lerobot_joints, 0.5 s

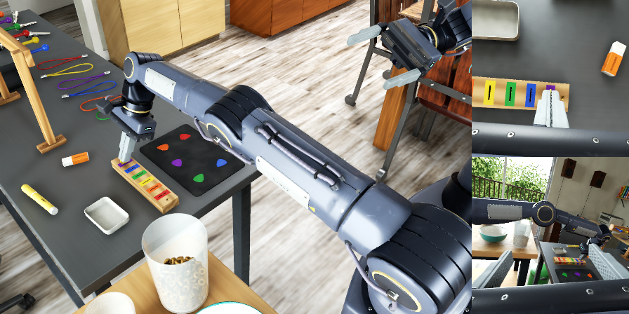R joints 9 3 -10 134 73 74 20, 343 -95 299, 28 96 -7, 91 -24 33, 110. L joints -2 82 -4 15 141 -81 97, 723 272 44, 7 37 -93, 100 0 8, 0. Torso joints 537. Camera -7 592 691, 55 -51 -66, -69 -72 -1
{"right_j1.pos": 9.2, "right_j2.pos": 2.9, "right_j3.pos": -9.7, "right_j4.pos": 134.1, "right_j5.pos": 73.3, "right_j6.pos": 74.3, "right_j7.pos": 19.6, "right_grip.pos": 100, "left_j1.pos": -1.8, "left_j2.pos": 82.1, "left_j3.pos": -3.7, "left_j4.pos": 14.7, "left_j5.pos": 141.3, "left_j6.pos": -81.2, "left_j7.pos": 96.8, "left_grip.pos": 0, "t1.pos": 536.8}

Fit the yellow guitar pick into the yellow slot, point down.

{"right_j1.pos": 9.2, "right_j2.pos": 2.8, "right_j3.pos": -9.7, "right_j4.pos": 134.2, "right_j5.pos": 73.3, "right_j6.pos": 74.4, "right_j7.pos": 19.5, "right_grip.pos": 100, "left_j1.pos": -2.1, "left_j2.pos": 80.7, "left_j3.pos": -3.6, "left_j4.pos": 16.1, "left_j5.pos": 141.1, "left_j6.pos": -81.3, "left_j7.pos": 97.1, "left_grip.pos": 0, "t1.pos": 536.9}
